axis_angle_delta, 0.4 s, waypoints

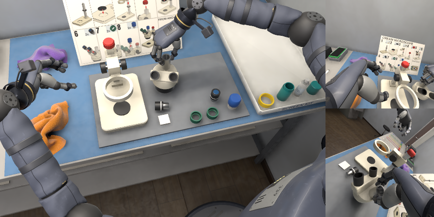R 637 -137 938, 0 0 -100, 29 96 0, 24, tips 14 25 125, 24 64 126, 6 65 126, -10 43 56, -22 41 51. L 687 184 1047, -9 -74 -67, -99 13 0, 56, tips 15 -12 124, 24 -82 125, 7 -82 125, -10 -40 66, -21 -39 59. Base. Camera 158 287 1671, 39 -34 -86, -63 -78 2

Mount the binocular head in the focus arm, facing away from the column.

right position: 0.2 0.2 0.0; rotation: 0.01 0.00 1.00 6.8; gripper: 0.9; thumb: -0.3 1.9 -0.5; index: -0.1 -0.9 -0.3; middle: 0.0 -1.0 -0.4; ring: 0.0 0.0 0.0; little: 0.1 -0.1 0.1
left position: 0.0 0.0 0.0; rotation: -0.60 0.54 -0.59 0.2; thumb: 0.0 0.0 0.0; index: 0.0 0.0 0.0; middle: 0.0 0.0 0.0; ring: 0.0 0.0 0.0; little: 0.0 0.0 0.0
base: 0.0 0.0 0.0
